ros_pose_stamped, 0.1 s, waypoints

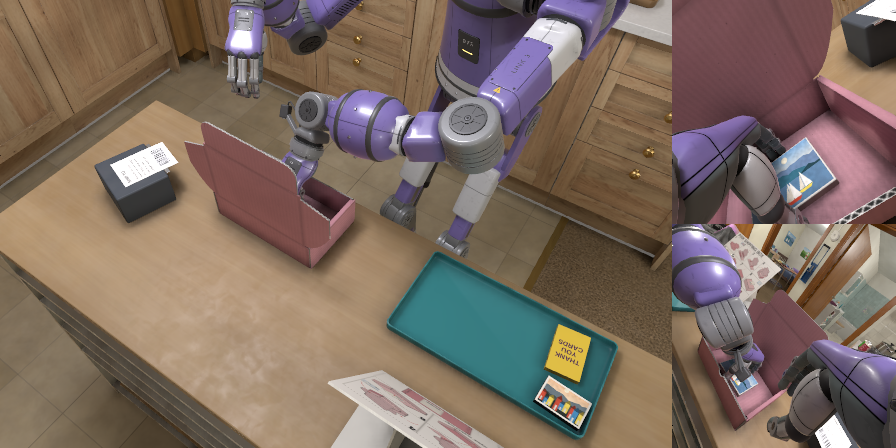R 437 -220 213, 9 6 -99, 79 61 11, 36, tips 15 21 124, 21 73 125, 4 72 125, -13 73 121. L 515 -74 18, 0 0 -100, -99 -15 0, 82, tips 15 2 125, 21 -95 126, 4 -95 125, -13 -95 122. Base. Camera 945 483 864, -45 -43 -79, -69 72 0
right_pose: {position: {x: 0.4371, y: -0.2200, z: 0.2127}, orientation: {x: 0.440, y: 0.896, z: 0.047, w: 0.025}}
right_gripper: {position: 0.0362}
right_thumb: {thumb_x: 0.0148, thumb_y: 0.0214, thumb_z: 0.1244}
right_index: {index_x: 0.0208, index_y: 0.0728, index_z: 0.1252}
right_middle: {middle_x: 0.0038, middle_y: 0.0725, middle_z: 0.1252}
right_ring: {ring_x: -0.0128, ring_y: 0.0727, ring_z: 0.1212}
left_pose: {position: {x: 0.5147, y: -0.0736, z: 0.0178}, orientation: {x: 0.758, y: -0.652, z: 0.000, w: 0.001}}
left_gripper: {position: 0.0817}
left_thumb: {thumb_x: 0.0149, thumb_y: 0.0017, thumb_z: 0.1246}
left_index: {index_x: 0.0206, index_y: -0.0947, index_z: 0.1258}
left_middle: {middle_x: 0.0039, middle_y: -0.0954, middle_z: 0.1253}
left_ring: {ring_x: -0.0126, ring_y: -0.0954, ring_z: 0.1218}
base: {forward: 0.0000, left: 0.0000, turn_left: 0.000}

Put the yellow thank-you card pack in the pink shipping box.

right_pose: {position: {x: 0.4372, y: -0.2205, z: 0.2122}, orientation: {x: 0.435, y: 0.899, z: 0.045, w: 0.022}}
right_thumb: {thumb_x: 0.0154, thumb_y: 0.0213, thumb_z: 0.1236}
right_index: {index_x: 0.0213, index_y: 0.0734, index_z: 0.1255}
right_middle: {middle_x: 0.0043, middle_y: 0.0722, middle_z: 0.1249}
right_ring: {ring_x: -0.0127, ring_y: 0.0723, ring_z: 0.1212}
left_pose: {position: {x: 0.5107, y: -0.0690, z: 0.0936}, orientation: {x: 0.759, y: -0.651, z: 0.000, w: 0.001}}
left_gripper: {position: 0.0823}
left_thumb: {thumb_x: 0.0151, thumb_y: 0.0022, thumb_z: 0.1246}
left_index: {index_x: 0.0205, index_y: -0.0952, index_z: 0.1258}
left_middle: {middle_x: 0.0040, middle_y: -0.0962, middle_z: 0.1252}
left_ring: {ring_x: -0.0126, ring_y: -0.0951, ring_z: 0.1217}
base: {forward: 0.0001, left: 0.0005, turn_left: 0.000}
